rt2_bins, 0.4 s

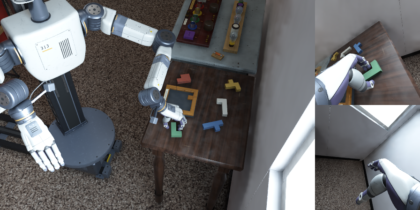R 600 -245 334, 0 0 -100, 100 0 0, 96, tips 15 -12 123, 21 106 124, 4 106 125, -13 107 122, -28 104 102. L 612 263 23, 0 0 -100, -63 -78 0, 38, tips 15 -20 124, 24 -73 125, 7 -74 125, -10 -40 66, -21 -39 60. Camera 1203 -284 1209, -49 38 -79, 61 79 0

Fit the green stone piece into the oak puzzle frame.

0 128 128 128 128 128 128 0 128 128 128 128 128 128 128 128 128 128 128 128 128 128 128 128 128 127 128 128 128 153 128 128 128 128 128 128 128 128 128 128 128 128 128 128 128
